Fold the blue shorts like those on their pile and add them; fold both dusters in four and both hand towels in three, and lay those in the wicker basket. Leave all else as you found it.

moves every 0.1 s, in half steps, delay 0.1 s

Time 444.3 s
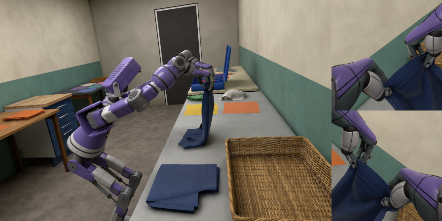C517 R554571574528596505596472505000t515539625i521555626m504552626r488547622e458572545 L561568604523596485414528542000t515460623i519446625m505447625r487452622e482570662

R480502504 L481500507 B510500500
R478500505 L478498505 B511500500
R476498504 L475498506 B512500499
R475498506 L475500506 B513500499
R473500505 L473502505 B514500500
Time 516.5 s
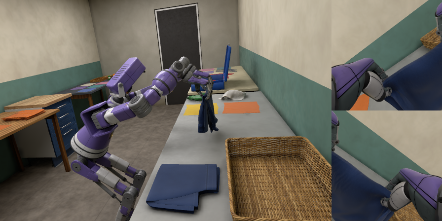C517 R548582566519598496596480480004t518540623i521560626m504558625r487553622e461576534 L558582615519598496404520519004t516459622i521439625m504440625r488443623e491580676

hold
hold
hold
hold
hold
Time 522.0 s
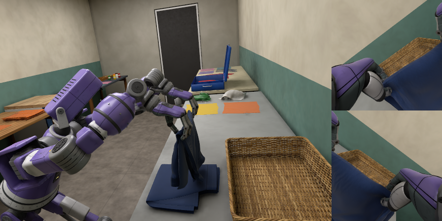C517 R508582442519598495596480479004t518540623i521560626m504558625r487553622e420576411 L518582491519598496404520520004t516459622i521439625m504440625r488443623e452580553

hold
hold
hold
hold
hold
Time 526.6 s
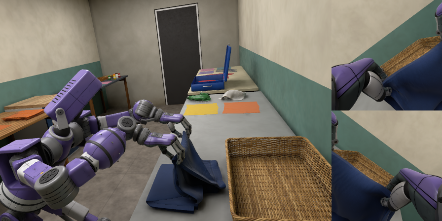C517 R501607445541591491589458482004t518540623i521560626m504558625r487553622e413594396 L511607494542590491411543518004t516459622i521439625m504440625r488443623e450599571

R469524506498500495500 L471522506499500493500
R471524506498500495500 L471524506499500493500
R471524506499500493500 L471524506498500495500
R471526506499500493500 L473526507498500495500
R473524505499500493500 L473526505500500496500
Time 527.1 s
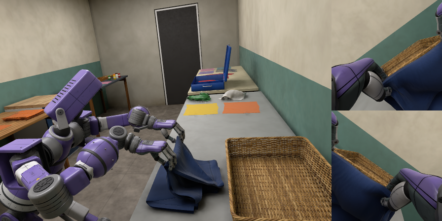C517 R493614446547588491586452482004t518540623i521560626m504558625r487553622e409598392 L503614496547588490414548517004t516459622i521439625m504440625r488443623e448605577

R475526506498500495500 L473528505501500494500e491512516
R476526504498500495500 L475526506e491510516
R476528504 L475526506500500496500e491514511
R476530504499500497500 L476528504499500497500e492516514
R478528505499500497500 L478528505499500497500
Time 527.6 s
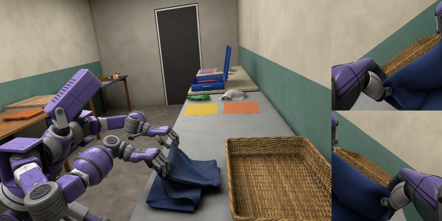C517 R487621448551585490583448483004t518540623i521560626m504558625r487553622e406602390 L497621497551585490417552517004t516459622i521439625m504440625r488443623e445609580

R478530505499500497500 L478530505499500497500
R478528505499500497500 L478530505500500496500
R478530505499500497500e494498495 L478530505500500496500
R479530508500500496500e502444501 L479530503499500497500
R480530511500500496500e509388509 L480530504499500497500
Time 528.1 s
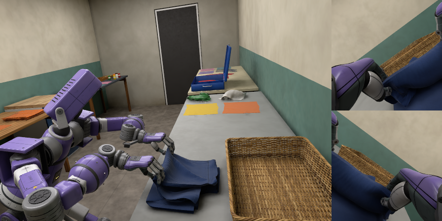C517 R480629449554583489582445484004t518540623i521560626m504558625r487553622e404602388 L490629498554583489418555517004t516459622i521439625m504440625r488443623e443614583

R481530509500500496500e517350530 L480532504499500497500e493510506
R481532507e526336563 L482532505500500496500e490518507
R481534502498500499500e532336598 L482532505e490522507
R485528500498502499500e530370608 L485528504499500497500e491520505
R488522497e524418592 L488522503e494514504
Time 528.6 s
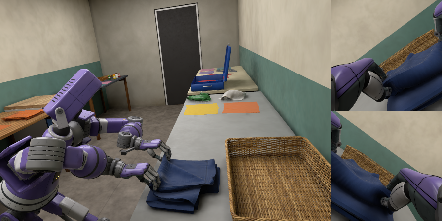C517 R476637451557581489580442485004t518540623i521560626m504558625r487553622e409569400 L486637499556582489420558517004t516459622i521439625m504440625r488443623e441618585

R493514497e514462555 L491516500e497510503
R495508498500502500500e508490526 L496510500501500498500
R496506500e506502507 L498506499
R499504502497502501500
hold
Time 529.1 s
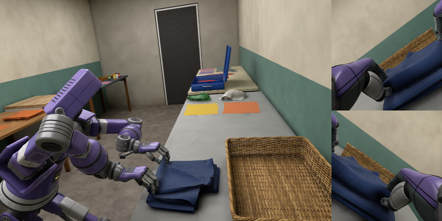C517 R474639450557581488579441483004t518540623i521560626m504558625r487553622e412559413 L484639500558581488421559517004t516459622i521439625m504440625r488443623e440620585

hold
hold
R501500498 L502500501
R503498497t499513495i499488496m500495498r501501500 L504498500
R505498498t498503499i500494498m500499499r501504500 Lt500491497i499510497m500504498r500500499
R505498498501498498500t497495501i500499500m500502500r500507500 L505498498t499502500i500503499m500500499r500496499
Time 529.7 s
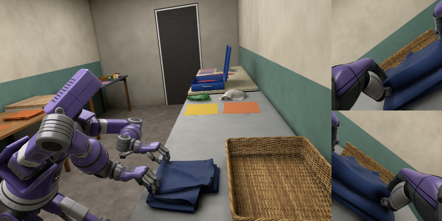C517 R475639450557581487580442484004t518540623i521560626m504558626r487554622e413559414 L485639500558581488421559517004t516459622i521439625m504440625r488443623e440620585

R505498498t497491501i500503499m500505499r500508499 L507496499t499509502i500499500m500497500r500494499
R505498498t497494501i500501500m500503500r500505500 Lt499510502i500498500r500494499
R504496500t498490500i500506500m500506500r500507500 L504498500t499512502i500495501m500494501r500494500
R504496500t499496500i500502500m500502500r500503500 L504498500i500497500m500497500r500497500
R505496498t500494500i500506500m500506500r500506500 L505496498t500507500i500495500m500495500r500495500
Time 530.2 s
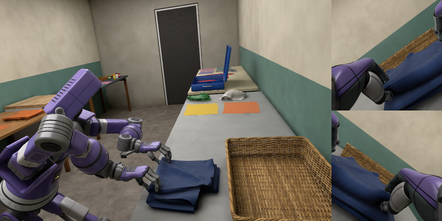C517 R476638450558581488579441484020t515529625i521563626m504564625r487564622e412558413 L486639499558581488421559517021t515472625i521436626m504436625r488435621e440620585

Rt501500500i500502500m500501500r500502500 L503496497t500501500i500498500m500499500r500498500
R503496499t501495500i500506500m500506500r500506500 L503496499t500503499i500494500m500494500r500494500
R503496499t500499500i500502500m500501500r500502500 L504496502t500501500i500498500m500498500r500498500
R504496500t500494500i500507500m500507500r500507500 L504496500t500505500i500494500m500494500r500494500
R504498500t500499500i500501500m500502500r500502500e498506490 L504496500t500502500i500498500m500498500r500498500
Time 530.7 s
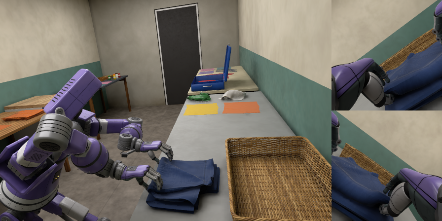C517 R477638449558581488579441484030t515524625i521569626m504569625r487570622e412558413 L487638499558581488421559517031t515477624i521430625m504430625r488430621e440619585

R503496499t500494500i500506500m500507500r500506500e496510485 L503496499t500506500i500494500m500494500r500494500
R503496497t500499500i500501500m500501500r500501500e495510482 L503496499t500501500i500498500m500498500r500498500
R503496499t500494500i500507500m500506500r500506500e496510485 L503496499t500506500i500494500m500494500r500494500
R503496499t500499500i500501500m500501500r500501500e496510485 L504496500t500501500i500498500m500498500r500498500
R503496499t500494500i500506500m500506500r500506500e496512485 L504496500t500507500i500493500m500493500r500493500
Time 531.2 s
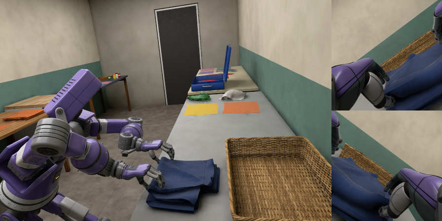C517 R478637449558581488579441484043t515518625i521576626m504576625r487576622e411560410 L488637499558581488421559517044t515483625i521424625m504424625r488423622e441619585

R503496499t500499500i500501500m500501500r500501500e496510485 L503494499t500501500i500499500m500498500r500499500
R498496499502500501500t500494500i500506500m500506500r500506500e494512484 L496496500499500502500t500505500i500495500m500495500r500495500
R491496500t500499500i500501500m500501500r500501500e493510481 L490496502t500502500i500498500m500499500r500499500
R480496504501500503500t500494500i500505500m500505500r500505500e491516476 L480496504500500504500t500504500i500496500m500496500r500496500
R471494506501498507500t500498500i500502500m500501500r500502500e483514470 L471494506502500505500t500502500i500498500m500498500r500498500
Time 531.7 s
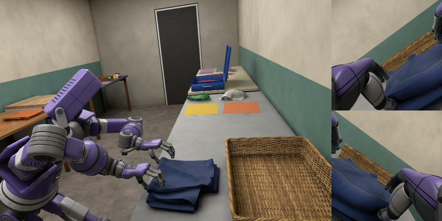C517 R477635449557581488579442484052t515513625i521581626m504581625r487581622e409563405 L487635499557581488420558516054t515488625i521418626m504419625r487418622e441618585

R469488506503498508500t500494500i500506500m500506500r500506500e477514468 L469488506503500508500t500505500i500495500m500495500r500495500
R473482505502498510500t500498500i500502500m500502500r500502500e475510469 L473482505502498510500t500502500i500498500m500498500r500498500
R486478502502500514500t500496500i500504500m500504500r500504500e475506473 L486478502501498516500t500504500i500497500m500497500r500496500
R497474501504500520500t500497500m500503500r500503500e471498476 L497474501504500520500i500498500m500497500
R503466499506500520500e471494478 L504466500505500522500
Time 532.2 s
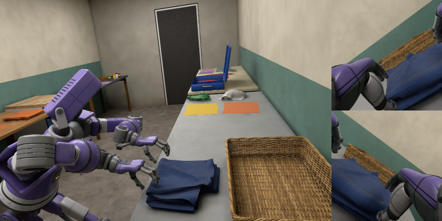C517 R471632451549587490585450483063t515508625i521586626m504586625r487586622e404566398 L481631500548587490415549517063t515492625i521414626m504414625r487413622e442616585

R504460500505500522500i500502500m500502500e473494481 L504460500505500522500t500502500i500498500r500498500
R505456498505500522500e476494485 L505454498503500521500r500499500
R505454498505498522500t500499500m500501500r500501500e479496488 L505452498505500522500m500499500r500499500
R505446498504498520500e484496493 L507448499505500522500
R505446498504500520500t500499500m500501500r500501500e493498497 L505448498504502520500i500499500r500499500
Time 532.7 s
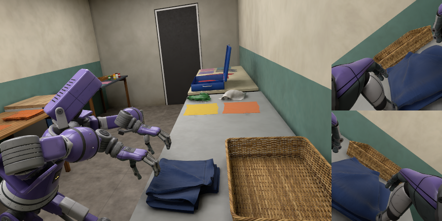C517 R471621450531595495593469482068t515506625i521588626m504588625r487589622e397564393 L481621500530595494407530519068t514495625i521412626m504411625r487411622e445606581

R505452498503500517500e499504497 L504452500503500517500
R504460500502500514500e504506500 L505458498502500514500
R504472500502500510500e504506500 L504470500502500510500
R504480500502500505500e504506500 L504480500
R503492499501500503500
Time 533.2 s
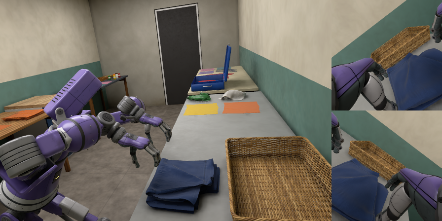C517 R472610450518598497596481481069t515505625i521588626m504589625r487589622e397565393 L482610500517598496404518520069t514495625i521411626m504411625r487410622e448599576

R500498500 L500498500500500500500
hold
hold
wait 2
B500502500
B500503500
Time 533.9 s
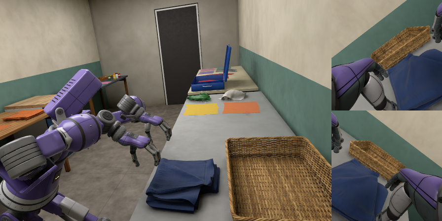C517 R472610450518598497597482481069t515505625i521588626m504589625r487589622e397565393 L482609500517598496404518520069t514495625i521411626m504411625r487410622e448598576

B500505500
B500506500
B500507500
B501509500
B501510500
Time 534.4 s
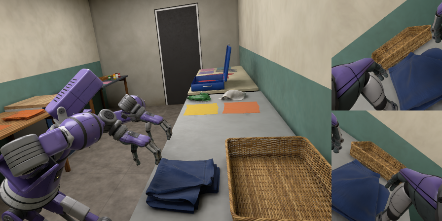C517 R473609453518598497597482481069t515505625i521588626m504589625r487589622e398565395 L483610503517598496404518520069t514495625i521411626m504411625r487410622e449598578

B501511500
B500513500
B500514500
B500515500
B501517500
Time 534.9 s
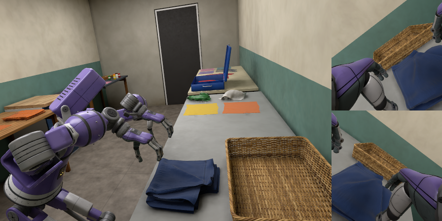C517 R474609460518598497597482481069t515505625i521588626m504589625r487589622e399565401 L485609510517598496404518520069t514495625i521411626m504411625r487410622e450598584

B501518500
B501519500
B501520500
B501522500
B501522500
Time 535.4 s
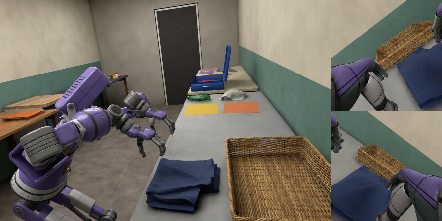C517 R477609469518598497597482481069t515505625i521588626m504589625r487589622e402565410 L487609519517598496404518520069t514495625i521411626m504411625r487410622e453598594

B501523500
B501524500
B501526500
B501527500
B501529500
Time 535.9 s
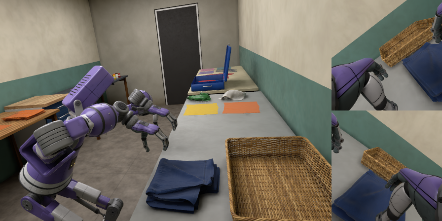C517 R480610482518598497597482481069t515505625i521588626m504589625r487589622e405565422 L490610531517598496404518520069t514495625i521411626m504411625r487410622e456598606

B501529500
B501530500
B501531500
B501532500
B501533500
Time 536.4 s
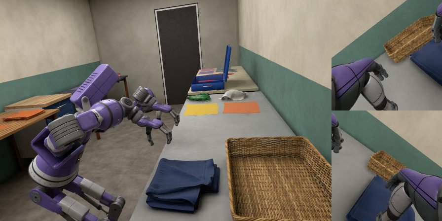C517 R484610499518598497597482481069t515505625i521588626m504589625r487589622e410565441 L495610548517598496404518520069t514495625i521411626m504411625r487410622e461598624

B502534500
B502535500
B502535500
B501536500
B501537500
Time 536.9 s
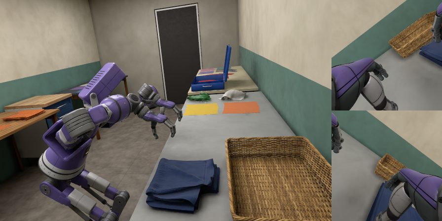C517 R489610515518598497597482481069t515505625i521588626m504589625r487589622e413565455 L499610564517598496404518520069t514495625i521411626m504411625r487410622e464598638

B501538500
B502538500
B502538500
B502539500
B501540500
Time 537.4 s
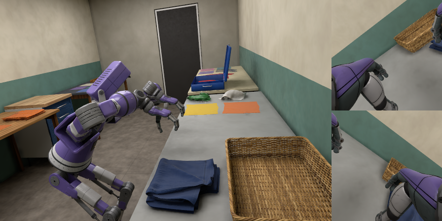C517 R494610534518598498597482481069t515505625i521588626m504589625r487589622e418565474 L504610584517598496404518520069t514495625i521411626m504411625r487410622e469598658

B501540500
B501540500
B502541500
B502542500
B502542500
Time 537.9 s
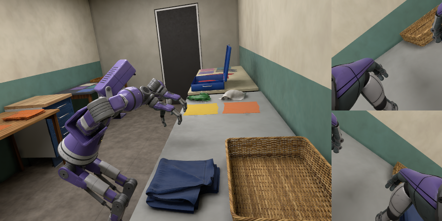C517 R499609555518598497597482481069t515505625i521588626m504589625r487589622e424565495 L509609605517598496404518520069t514495625i521411626m504411625r487410622e474598678

B502543500
B502542500
B502542500
B501542500
B501542500
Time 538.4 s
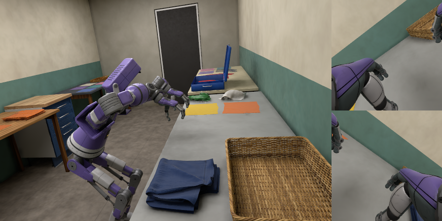C517 R505610577518598497597482481069t515505625i521588626m504589625r487589622e429565517 L515610626517598496404518520069t514495625i521411626m504411625r487410622e480598700

B502543500
B502543500
B502542500
B502543500
B502543500
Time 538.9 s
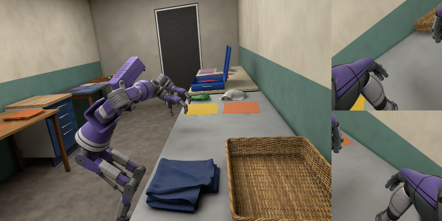C517 R510610598518598497597482481069t515505625i521588626m504589625r487589622e435565538 L520610648517598496404518520069t514495625i521411626m504411625r487410622e486598722

B501543500
B501542500
B502542500
B502542500
B502541500
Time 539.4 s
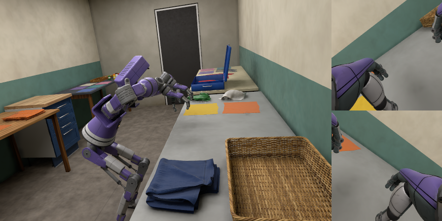C517 R516609620518598497597482481069t515505625i521588626m504589625r487589622e440565560 L526609670517598496404518520069t514495625i521411626m504411625r487410622e491598744

B501541500
B501541500
B502541500
B502540500
B502539500
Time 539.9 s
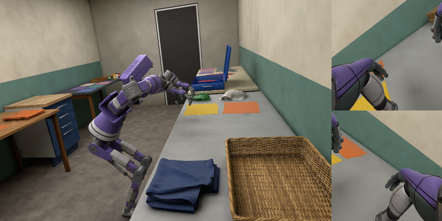C517 R521609641518598497597482481069t515505625i521588626m504589625r487589622e446565581 L531609691517598496404518520069t514495625i521411626m504411625r487410622e497598765

B501539500
B501538500
B501537500
B502537500
B502536500
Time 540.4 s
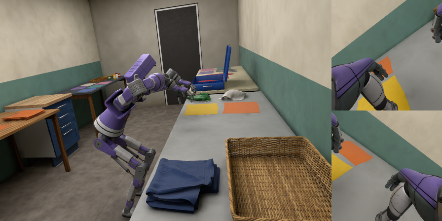C517 R526609661518598497597482481069t515505625i521588626m504589625r487589622e451565601 L536610711517598496404518520069t514495625i521411626m504411625r487410622e502598784

B502536500
B501535500
B501534500
B501533500
B501531500
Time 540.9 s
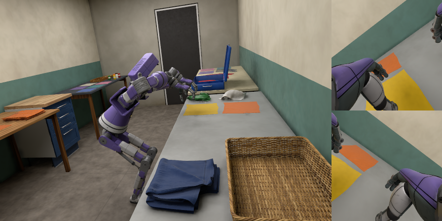C517 R531609679518598497597482481069t515505625i521588626m504589625r487589622e456565619 L541609728517598496404518520069t514495625i521411626m504411625r487410622e506598802

B501530500
B501530500
B502529500
B502528500
B501527500
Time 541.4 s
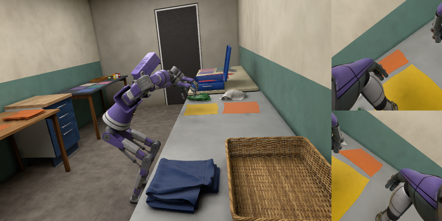C517 R535609694518598497597482481069t515505625i521588626m504589625r487589622e460565635 L545609744517598496404518520069t514495625i521411626m504411625r487410622e510598818

B501526500
B501524500
B501524500
B501522500
B501522500
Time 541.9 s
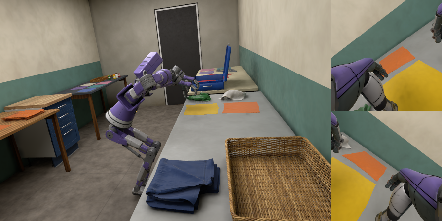C517 R538610708518598497597482481069t515505625i521588626m504589625r487589622e464565650 L549610758517598496404518520069t514495625i521411626m504411625r487410622e514598833

B500520500
B500518500
B501517500
B501517500
B501516500
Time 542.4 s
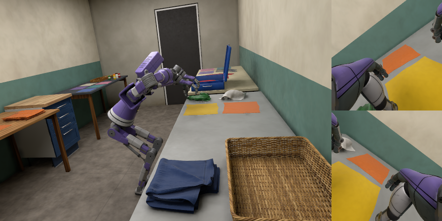C517 R540609716518598497597482481069t515505625i521588626m504589625r487589622e465565658 L551609766517598496404518520069t514495625i521411626m504411625r487410622e516598841

B500514500
B500512500
B500511500
B501510500
B501509500
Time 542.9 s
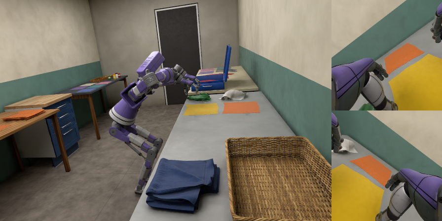C517 R542609723518598497597482481069t515505625i521588626m504589625r487589622e467565665 L552609773517598496404518520069t514495625i521411626m504411625r487410622e518598848

B500507500
B500505500
B500504500
B500503500
hold
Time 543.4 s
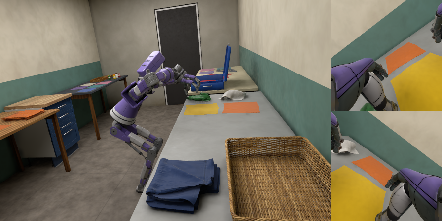C517 R543610726518598497597482481069t515505625i521588626m504589625r487589622e468565668 L553610776517598496404518520069t514495625i521411626m504411625r487410622e519598851

hold
hold
hold
hold
R503504497 L503504499
R507508494499500502500e507516494 L507508499
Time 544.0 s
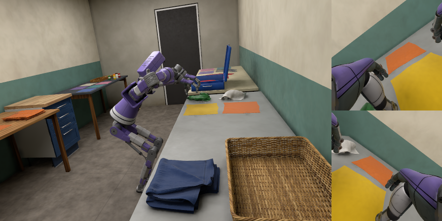C517 R543610726518598497597482481069t515505625i521588626m504589625r487589622e468565668 L553610776517598496404518520069t514495625i521411626m504411625r487410622e519598852

R512516488500500504500t501502500i500499500m500499500e512530492 L513516500501500503500
R517522482502500505500t500500499i500500499r500499500e510540487 L518522499502498505500t501499500i500501500m500501500r500501500
R524532476502498505500t500502500e512546488 L523532497501498507500t501497500i500502500
R528538473501498507500t500509500i500495500m500496500r500498500e513544491 L528538497501498507500t500499500i500501500m500502500r500502500
R527544475500498509500t500502500i500498500m500499500e513538495 L527544499500498509500t500497500i500501500
